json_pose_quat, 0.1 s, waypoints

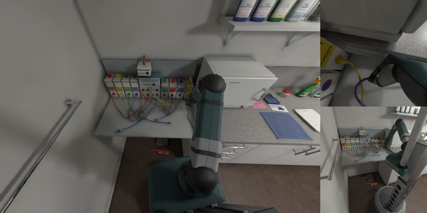R 648 -203 903, 62 37 -69, -28 -71 -64, 0, tips 8 47 122, 18 42 122, 6 45 63. Base. Head -10 49. Camera 17 160 1660, 64 -11 -76, -17 -99 0
{"arm": {"position": [0.648, -0.203, 0.903], "rotation": [0.287, -0.885, 0.247, -0.272], "gripper": 0.000, "thumb": [0.008, 0.047, 0.122], "index": [0.018, 0.042, 0.122], "middle": [0.006, 0.045, 0.063]}, "base": [0.000, 0.000, 0.000], "head": [-0.170, 0.861]}

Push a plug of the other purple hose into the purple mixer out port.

{"arm": {"position": [0.650, -0.204, 0.903], "rotation": [0.289, -0.880, 0.263, -0.269], "thumb": [0.018, 0.070, 0.112], "index": [0.022, 0.025, 0.113], "middle": [0.006, 0.044, 0.063]}, "head": [-0.173, 0.862]}
